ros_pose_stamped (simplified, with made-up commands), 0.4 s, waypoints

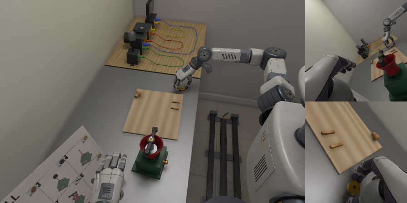R 427 -496 17, 0 0 -100, 86 50 0, 35, tips 15 22 124, 23 72 125, 6 72 125, -10 40 66, -22 39 60. L 538 149 203, 10 -57 -82, -15 81 -57, 96, tips 15 12 123, 21 -106 124, 4 -106 125, -13 -107 122, -28 -104 102. Base. Camera 375 408 835, 17 -67 -72, -97 -24 0
right_pose: {position: {x: 0.4271, y: -0.4965, z: 0.0171}, orientation: {x: -0.499, y: -0.867, z: -0.001, w: 0.002}}
right_gripper: {position: 0.0354}
right_thumb: {thumb_x: 0.0153, thumb_y: 0.0218, thumb_z: 0.1242}
right_index: {index_x: 0.0233, index_y: 0.0724, index_z: 0.1250}
right_middle: {middle_x: 0.0060, middle_y: 0.0720, middle_z: 0.1250}
right_ring: {ring_x: -0.0097, ring_y: 0.0403, ring_z: 0.0661}
right_little: {little_x: -0.0217, little_y: 0.0391, little_z: 0.0600}
left_pose: {position: {x: 0.5384, y: 0.1495, z: 0.2033}, orientation: {x: -0.085, y: 0.950, z: -0.300, w: 0.028}}
left_gripper: {position: 0.0960}
left_thumb: {thumb_x: 0.0151, thumb_y: 0.0120, thumb_z: 0.1231}
left_index: {index_x: 0.0211, index_y: -0.1057, index_z: 0.1242}
left_middle: {middle_x: 0.0040, middle_y: -0.1062, middle_z: 0.1253}
left_ring: {ring_x: -0.0125, ring_y: -0.1069, ring_z: 0.1215}
left_little: {little_x: -0.0281, little_y: -0.1044, little_z: 0.1022}
base: {forward: 0.0000, left: 0.0000, turn_left: 0.000}

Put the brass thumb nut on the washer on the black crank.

right_pose: {position: {x: 0.4269, y: -0.4965, z: 0.0168}, orientation: {x: -0.499, y: -0.867, z: -0.001, w: 0.002}}
right_gripper: {position: 0.0252}
right_thumb: {thumb_x: 0.0153, thumb_y: 0.0258, thumb_z: 0.1242}
right_index: {index_x: 0.0233, index_y: 0.0663, index_z: 0.1250}
right_middle: {middle_x: 0.0063, middle_y: 0.0657, middle_z: 0.1250}
right_ring: {ring_x: -0.0098, ring_y: 0.0403, ring_z: 0.0654}
right_little: {little_x: -0.0214, little_y: 0.0384, little_z: 0.0593}
left_pose: {position: {x: 0.5385, y: 0.1495, z: 0.2032}, orientation: {x: -0.085, y: 0.950, z: -0.300, w: 0.027}}
